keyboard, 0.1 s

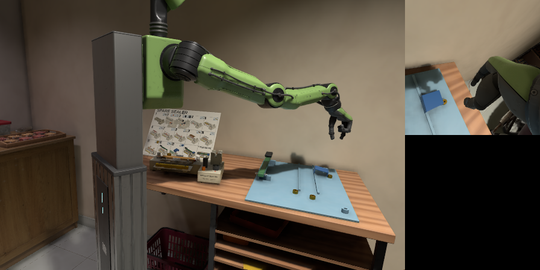R 615 204 1101, -1 100 -1, 97 1 24, 19, tips 15 23 124, 15 70 125, 7 44 74, -10 40 66. Base. Camera 1235, 1 20 98, 100 -4 0

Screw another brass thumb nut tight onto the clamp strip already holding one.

> f10
